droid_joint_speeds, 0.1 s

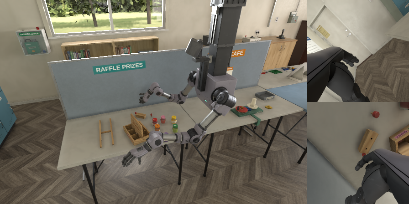R joints 8 26 121 10 -85 -108, 524 -452 923, 71 -65 -28, 19 55 -81, 44, tips 15 5 124, 24 84 126, 5 44 74, -11 40 66, -27 38 59. L joints 31 -2 78 -16 -48 8, 716 292 869, 41 16 -90, -90 -7 -43, 96, tips 15 12 123, 26 -105 124, 5 -106 125, -16 -106 122, -40 -102 103. Torso joints 373. Base. Camera 752 1094 1789, -20 -84 -50, -97 25 -2

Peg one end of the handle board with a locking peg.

[0.06, 0.02, -0.10, 0.44, 0.39, 1.02, 0.69, 0.000, 0.029, 0.001, -0.003, -0.031, 0.002, 0.000, 0.000, 0.000, 0.000, 0.000, 0.000, 0.000, 0.000, 0.000, 0.01, 0.02, -0.01, 0.01, 0.00, -0.01, 0.00, 0.000, 0.000, 0.000, 0.000, 0.000, 0.000, 0.000, 0.000, 0.000, 0.000, 0.000, 0.000, 0.000, 0.000, 0.000, 0.000, 0.000, 0.000, 0.00]
